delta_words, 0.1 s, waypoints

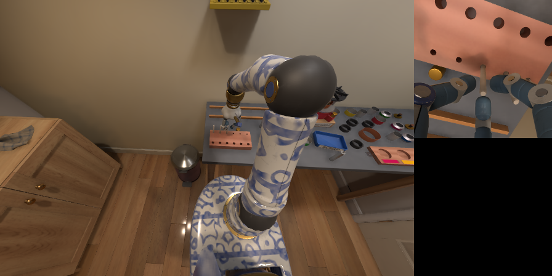R 114 571 465, 0 100 1, -97 0 26, 18, tips 0 -17 147, 14 9 146, -15 9 147. Base. Camera 672, 0 83 56, 100 0 0

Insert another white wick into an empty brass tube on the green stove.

R right 0 tipaway 0 close 6t500505500i496497500m505497500 B500500500
